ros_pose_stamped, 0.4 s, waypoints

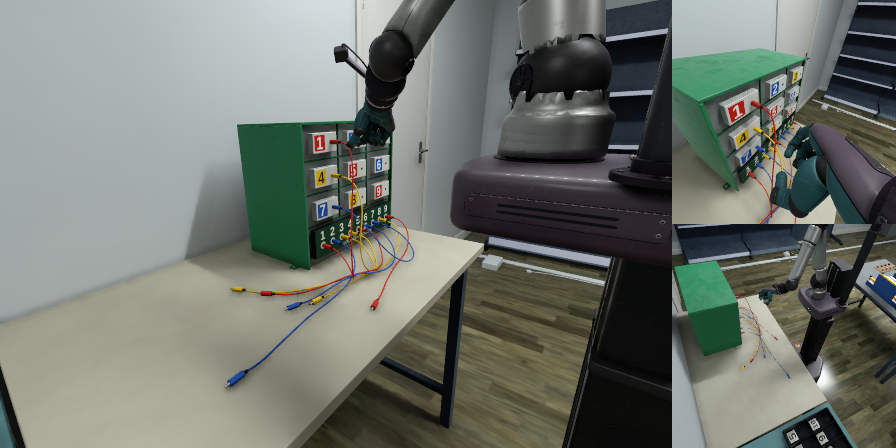R 446 -43 355, 51 9 -86, 25 -97 4, 11, tips 18 28 106, 17 66 108, 6 43 74, -10 40 66, -21 39 59. Base. Camera -9 576 418, 61 -73 -31, -77 -63 -3
pose: {position: {x: 0.4459, y: -0.0427, z: 0.3545}, orientation: {x: -0.955, y: -0.125, z: -0.267, w: 0.012}}
gripper: {position: 0.0113}
thumb: {thumb_x: 0.0176, thumb_y: 0.0283, thumb_z: 0.1060}
index: {index_x: 0.0174, index_y: 0.0659, index_z: 0.1080}
middle: {middle_x: 0.0062, middle_y: 0.0433, middle_z: 0.0738}
ring: {ring_x: -0.0100, ring_y: 0.0400, ring_z: 0.0658}
little: {little_x: -0.0214, little_y: 0.0387, little_z: 0.0594}
base: {forward: 0.0000, left: 0.0000, turn_left: 0.000}

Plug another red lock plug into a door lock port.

pose: {position: {x: 0.4345, y: 0.0172, z: 0.2406}, orientation: {x: -0.892, y: -0.373, z: -0.241, w: 0.080}}
gripper: {position: 0.0120}
thumb: {thumb_x: 0.0167, thumb_y: 0.0273, thumb_z: 0.1068}
index: {index_x: 0.0174, index_y: 0.0657, index_z: 0.1079}
middle: {middle_x: 0.0062, middle_y: 0.0434, middle_z: 0.0740}
ring: {ring_x: -0.0100, ring_y: 0.0404, ring_z: 0.0657}
little: {little_x: -0.0208, little_y: 0.0389, little_z: 0.0586}
base: {forward: -0.0002, left: -0.0001, turn_left: -0.001}
